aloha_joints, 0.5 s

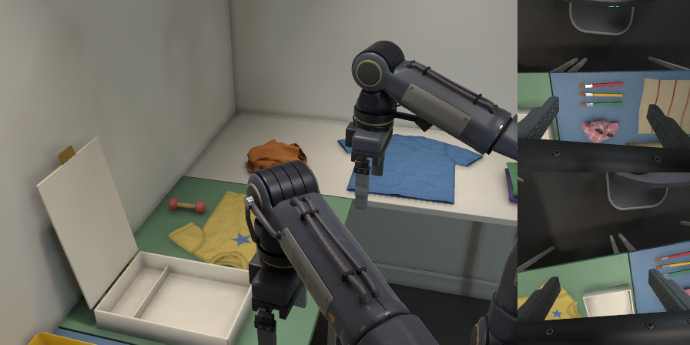R joints 83 -14 76 70 -7 111 -10, 338 -288 449, 0 0 -100, 0 100 0, 110. L joints -40 20 4 70 -16 104 41, 375 43 399, 0 0 -100, 0 100 0, 110. Torso joints 474. Base. Camera 165 574 984, 36 -79 -50, -92 -39 -3
[-0.695, 0.341, 0.064, 1.228, -0.281, 1.811, 0.723, 1.00, 1.456, -0.241, 1.329, 1.214, -0.122, 1.939, -0.174, 1.00, 0.474, 0.000, 0.000, 0.000]

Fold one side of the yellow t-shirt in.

[-0.695, 0.342, 0.064, 1.227, -0.281, 1.811, 0.724, 1.00, 1.457, -0.240, 1.329, 1.214, -0.122, 1.939, -0.175, 1.00, 0.474, 0.036, -0.108, 0.018]
